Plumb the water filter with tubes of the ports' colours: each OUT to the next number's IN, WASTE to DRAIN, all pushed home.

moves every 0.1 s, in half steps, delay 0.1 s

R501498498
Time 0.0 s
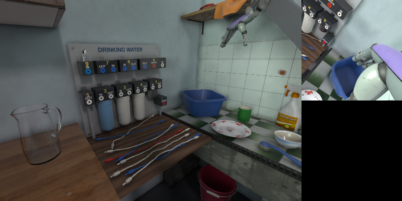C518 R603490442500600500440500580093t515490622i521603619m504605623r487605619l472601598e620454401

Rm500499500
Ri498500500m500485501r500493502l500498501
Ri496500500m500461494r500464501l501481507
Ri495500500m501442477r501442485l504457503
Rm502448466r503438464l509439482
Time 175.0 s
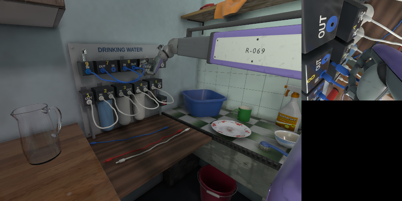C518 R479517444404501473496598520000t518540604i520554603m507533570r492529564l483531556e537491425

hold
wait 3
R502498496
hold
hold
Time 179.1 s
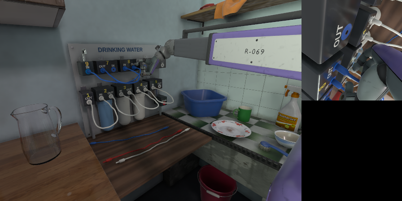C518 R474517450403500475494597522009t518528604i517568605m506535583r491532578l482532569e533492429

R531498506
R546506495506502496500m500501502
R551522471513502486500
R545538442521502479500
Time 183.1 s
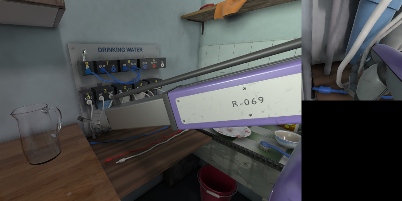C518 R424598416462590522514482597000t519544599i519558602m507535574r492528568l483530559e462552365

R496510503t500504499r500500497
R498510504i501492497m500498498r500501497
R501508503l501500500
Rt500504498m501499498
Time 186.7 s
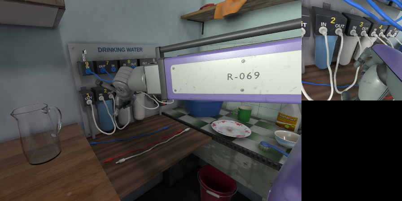C518 R458557395463591521514483598033t515512610i515583610m506536587r491532579l482532570e497515343

hold
hold
R514512493500502500500t501503497i501497496
R526530488499504502500t501507496i501494495
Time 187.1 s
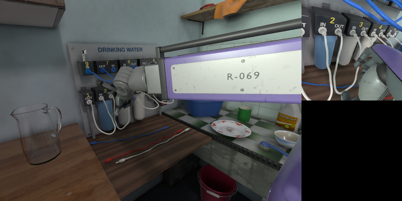C518 R459558395464591521514483598032t515513609i516582610m506536587r491532579l482532570e498515343

R537554491t501509495i501491495
R543578498496502503500t501510497i501490498
R549596503496498503500t501510498i501490499
R549608508496494503500t501511499i501490500
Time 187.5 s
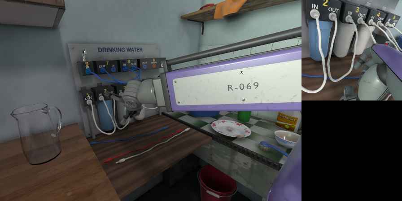C518 R467573394462590520515485598014t516524605i517571605m506536587r491532579l482532570e505527342

R542612515496484503500t500501499i500498499
R530614525496474503500t501508496i502491495m500499497r500499496l501500498
R505606540496464503500t500496500i500498500m499500500r500500499l500500501
R480590552496458503500t500499501i500498501m500500501l500500501
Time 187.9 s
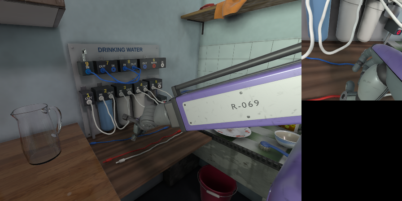C518 R472597398457590510498488599003t517531602i519563602m506536585r491531577l482532569e514546350

R454572569499460502500t500500502r500500501
R438558579501466503500
R431542580501478503500t501505498i501494497m500500499r500499499l501500500
R436528576t502512494i503487493m500499496r500499496l501500497
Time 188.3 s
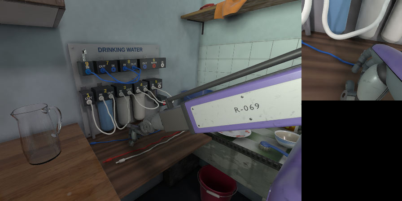C518 R461610413455589500476488596003t517531604i518563604m506536587r491532578l482532570e508559370

R446516563500496500500t500501500i500501500m500501500r500500499l500501500
R461506546m500501501l500501501
R479498526t499494503i498508504m500501502
hold
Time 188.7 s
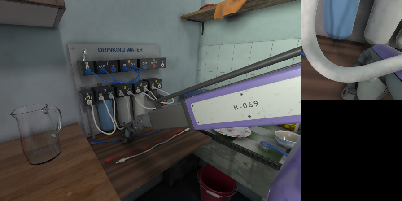C518 R452613423455589499474488596002t517533603i518563604m506537586r491532578l482532570e500562381

hold
hold
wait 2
R501506498
R501514498
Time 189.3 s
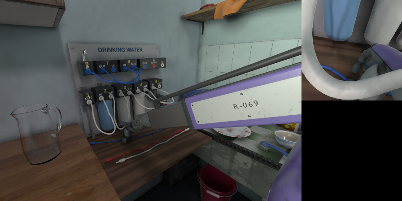C518 R452613423455589499474488596003t517532604i518563605m506537587r491532578l482532570e500563381

R500516500
R503514499
R513508491
R525504481
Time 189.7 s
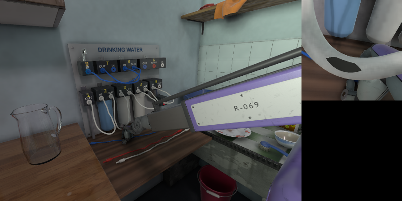C518 R452616423455589499474488596003t518533603i518563605m506537587r491532578l482532570e500565380

R534502470
R542502462
R546502460t498497501
R546502460t497497502
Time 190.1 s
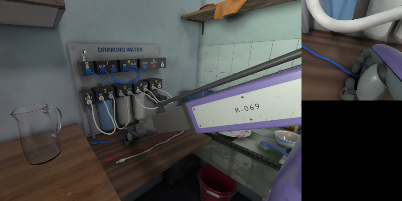C518 R459616417455589499474488596001t519534603i518564605m506537587r491532578l482532570e507564374

R546502460
R546502460t497497502
R541502464t497496501
R533498471t496496501
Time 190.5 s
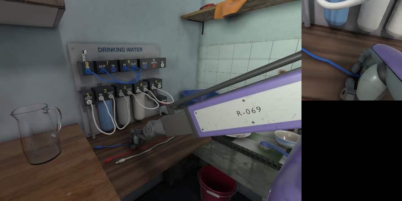C518 R468616409455589499474488596002t519533604i518564605m506537587r491532578l482532570e516563366

R518488484
R504480497
R496482503
Rt502502499
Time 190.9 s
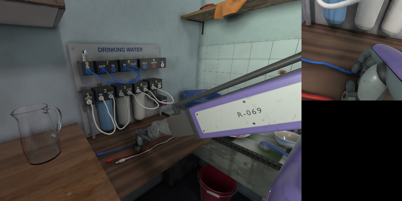C518 R471613406455589499474488596006t515530605i518564605m506537587r491532578l482532570e517561365

hold
hold
R500496496495498496500
R499496493490494489500t501502499i501497499m500499499l501500500
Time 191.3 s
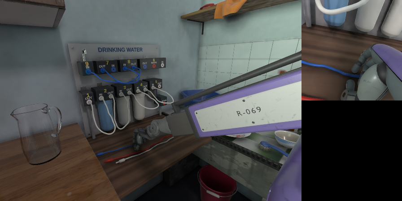C518 R470613406455589499474488596004t517532604i518564605m506537587r491532578l482532570e517560365

R494494484483492481500t500501500i500499500m500499500l500500501
R488496474478490476500t500502499i500498499
R469496463479488479500t500500501i499501501m500500501l500500501
R445498457483486485500i500501500
